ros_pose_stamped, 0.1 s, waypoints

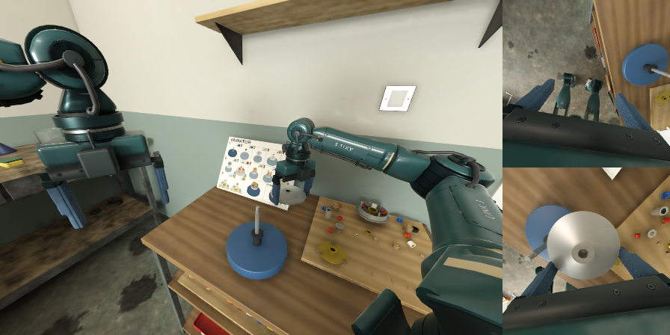R 430 -381 206, 1 1 -100, -9 -100 -2, 109. L 416 24 333, 0 0 -100, 0 -100 0, 110. Base. Head -30 25. Camera 109 -46 512, 79 -45 -42, -50 -87 0
right_pose: {position: {x: 0.4305, y: -0.3808, z: 0.2055}, orientation: {x: -0.999, y: 0.044, z: -0.005, w: 0.007}}
right_gripper: {position: 0.1092}
left_pose: {position: {x: 0.4158, y: 0.0237, z: 0.3325}, orientation: {x: 1.000, y: 0.000, z: 0.000, w: 0.000}}
left_gripper: {position: 0.1100}
base: {forward: 0.0000, left: 0.0000, turn_left: 0.000}
head: {pan: -0.524, tilt: 0.435}

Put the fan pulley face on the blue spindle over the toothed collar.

right_pose: {position: {x: 0.4265, y: -0.3738, z: 0.2145}, orientation: {x: -0.999, y: 0.047, z: -0.010, w: 0.006}}
right_gripper: {position: 0.1034}
left_pose: {position: {x: 0.4160, y: 0.0234, z: 0.3317}, orientation: {x: 1.000, y: 0.000, z: 0.000, w: 0.000}}
base: {forward: -0.0001, left: 0.0002, turn_left: 0.000}
head: {pan: -0.523, tilt: 0.435}
